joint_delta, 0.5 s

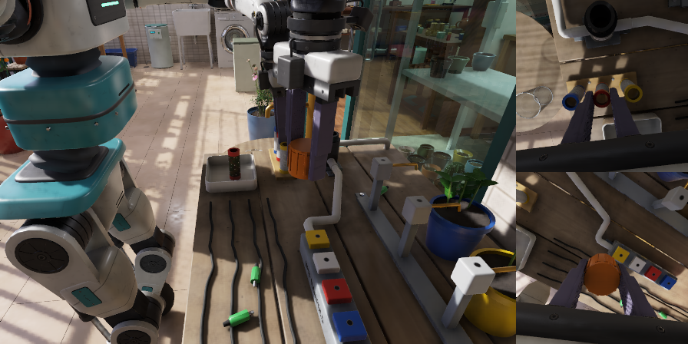R joints 108 52 -107 100 -80 85 -156, 469 -274 164, 0 0 -100, 38 -93 0, 49. L joints 90 12 -99 86 -94 80 -105, 482 7 82, 9 0 -100, 0 -100 0, 26. Torso joints 383. Camera 361 -684 401, 7 85 -52, 100 -9 -1

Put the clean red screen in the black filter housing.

R499500500499500500499489 L567488553449564573453494
